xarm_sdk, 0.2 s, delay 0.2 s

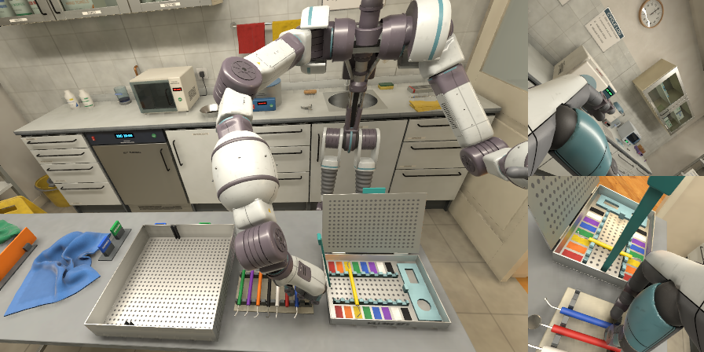R 790 -168 52, -10 -21 -97, -1 98 -21, 2, tips 21 42 153, 24 74 155, 9 54 93. L 761 229 411, 23 -97 1, -97 -23 -12, 119, tips 21 14 152, 30 -130 154, 6 -130 154. Base. Camera 1140 -125 703, -77 -22 -60, -22 97 -8
right.set_servo_cartesian([789.8, -167.9, 52.2, -167.9, -5.6, 179.6])
right.set_gripper_position(16)
right.move_thumb(21.2, 41.6, 153.0)
right.move_index(23.8, 74.3, 155.1)
right.move_middle(8.6, 54.2, 93.2)
left.set_servo_cartesian([760.6, 229.0, 410.9, -85.0, -83.1, -171.7])
left.set_gripper_position(850)
left.move_thumb(21.4, 13.5, 151.9)
left.move_index(29.9, -129.6, 153.6)
left.move_middle(5.8, -130.1, 154.5)
base.move(0.0, 0.0, 0.0)

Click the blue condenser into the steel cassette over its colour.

right.set_servo_cartesian([788.1, -166.6, 48.6, -167.7, -5.9, 179.3])
right.set_gripper_position(15)
right.move_thumb(21.4, 42.2, 153.2)
right.move_index(23.7, 74.2, 155.1)
right.move_middle(8.6, 54.3, 92.4)
left.set_servo_cartesian([760.1, 229.2, 409.5, -85.1, -83.1, -171.6])
base.move(0.1, 0.0, 0.0)
